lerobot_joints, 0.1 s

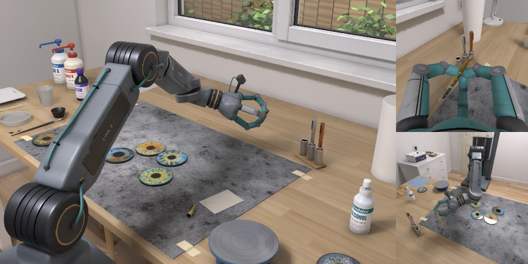R joints -20 51 75 -106 73 -132, 783 26 143, 62 -71 -32, -73 -38 -56, 6, tips 0 -14 131, 5 6 130, -7 7 130. Torso joints 379. Camera -216 -711 665, 63 65 -42, 72 -70 -1
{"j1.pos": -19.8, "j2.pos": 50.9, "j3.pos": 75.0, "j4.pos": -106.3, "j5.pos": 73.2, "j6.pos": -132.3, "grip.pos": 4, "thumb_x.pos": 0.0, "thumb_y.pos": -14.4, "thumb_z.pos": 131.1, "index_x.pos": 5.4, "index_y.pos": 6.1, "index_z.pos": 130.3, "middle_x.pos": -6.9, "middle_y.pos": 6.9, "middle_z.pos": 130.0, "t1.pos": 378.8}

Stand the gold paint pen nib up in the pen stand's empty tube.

{"j1.pos": -16.5, "j2.pos": 55.0, "j3.pos": 71.8, "j4.pos": -118.4, "j5.pos": 74.0, "j6.pos": -143.5, "grip.pos": 0, "thumb_x.pos": 0.0, "thumb_y.pos": -6.1, "thumb_z.pos": 125.4, "index_x.pos": -3.6, "index_y.pos": -4.9, "index_z.pos": 119.3, "middle_x.pos": -1.8, "middle_y.pos": 0.0, "middle_z.pos": 124.9, "t1.pos": 378.8}
